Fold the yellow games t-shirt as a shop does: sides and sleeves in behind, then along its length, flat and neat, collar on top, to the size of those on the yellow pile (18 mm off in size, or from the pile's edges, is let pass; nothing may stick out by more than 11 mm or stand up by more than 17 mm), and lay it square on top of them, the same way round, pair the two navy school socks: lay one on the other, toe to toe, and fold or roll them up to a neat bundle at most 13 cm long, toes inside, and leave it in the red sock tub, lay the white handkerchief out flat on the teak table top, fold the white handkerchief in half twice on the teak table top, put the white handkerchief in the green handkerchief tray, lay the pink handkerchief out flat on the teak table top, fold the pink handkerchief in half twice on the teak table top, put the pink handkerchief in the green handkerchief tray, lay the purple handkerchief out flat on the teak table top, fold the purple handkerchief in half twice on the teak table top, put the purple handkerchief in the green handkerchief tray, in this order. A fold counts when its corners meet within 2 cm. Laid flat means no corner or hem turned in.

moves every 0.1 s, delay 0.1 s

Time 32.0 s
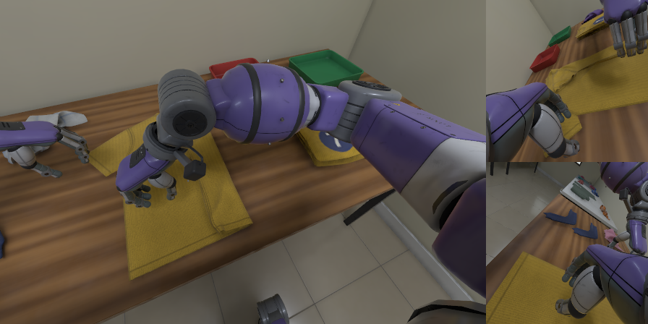C553 R456588290500600500403500476031t515524624i521570626m504570625r487571622e550554316 L400587313502600500434501425040t515480624i521425625m504425625r488425621e381530223 E477553

R495503476499494500500 L487502516500494502500
R495503480499495500500 L490502513500495501500
R495505482500497500500 L494504512
R496507483500498500500 L496505512500499500500
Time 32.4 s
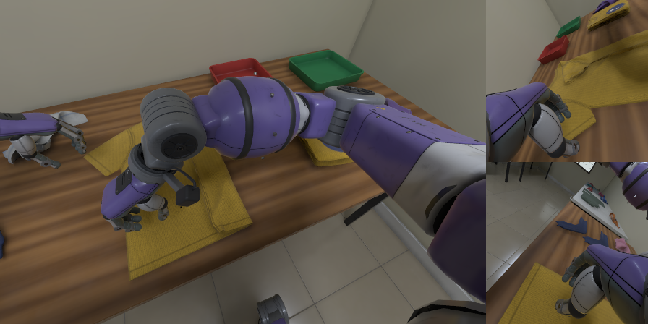C553 R454589280500600500405500468031t515524624i521570626m504570625r487571622e545555316 L394588319500600499440500420040t515480624i521425625m504425625r488425621e383530229 E477553

R496507485 L498507512500499500500
R496508486500498500500 L499509512
R496509487500498500500 L501510512500499501500
R496509488 L502510511
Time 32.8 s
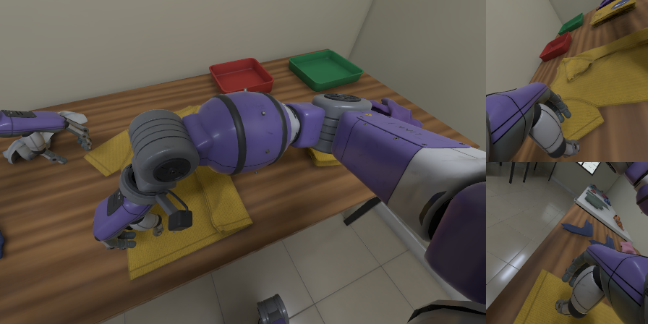C553 R452593274500600500406500466031t515524624i521570626m504570625r487571622e541558314 L394591325500600499440500420040t515480624i521425625m504425625r488425621e385532235 E477553

R496508490500499500500 L503511510501499500500
R496509491500498500500 L504511510501499500500
R496509492 L504510509
R497508493500499501500 L505510508500499500500
